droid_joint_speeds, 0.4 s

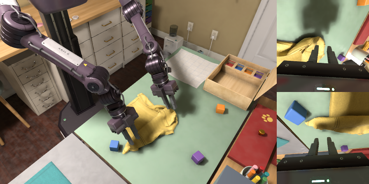R joints 72 9 -113 45 -30 -14 120, 711 -87 69, 55 7 -83, -13 99 0, 24. L joints 36 13 -38 57 -16 -53 -23, 689 150 68, 52 6 -85, 81 29 52, 24. Torso joints 855. Base. Camera 1040 -333 759, -54 44 -72, 64 77 -1

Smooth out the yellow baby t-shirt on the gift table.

[0.06, 0.07, 0.01, 0.11, -0.05, 0.03, -0.03, 0.78, -0.04, 0.04, 0.05, 0.13, -0.05, -0.08, 0.02, 0.78, 0.000, 0.000, 0.000, 0.000]
